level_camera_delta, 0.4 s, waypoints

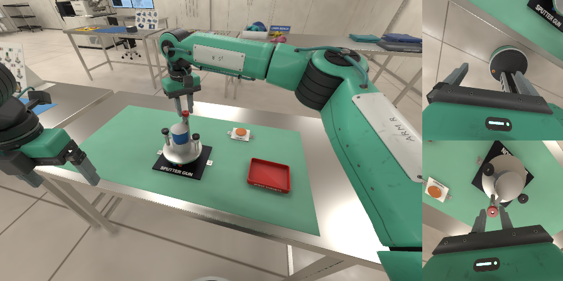R -91 320 502, 0 100 1, -85 1 -53, 31. L -307 296 199, 0 100 0, 100 0 3, 110. Camera 502, 0 68 74, 100 0 0

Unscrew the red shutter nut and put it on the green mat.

R500500499500496501509 L500500500500500500500
